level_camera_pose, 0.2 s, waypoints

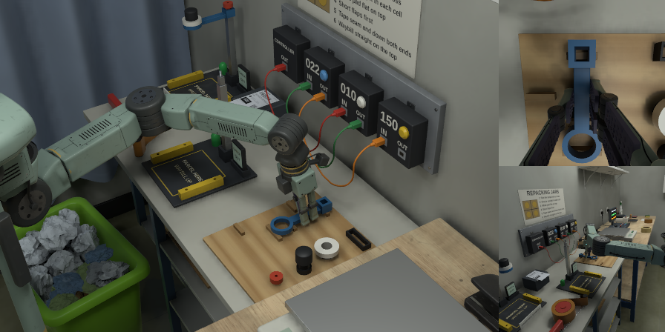R 70 1130 1330, 15 99 8, 50 0 -86, 19. Camera 1165, -3 60 80, 100 6 0
R518782582515599508550500414019

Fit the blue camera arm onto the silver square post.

R517781583515599509550500414012
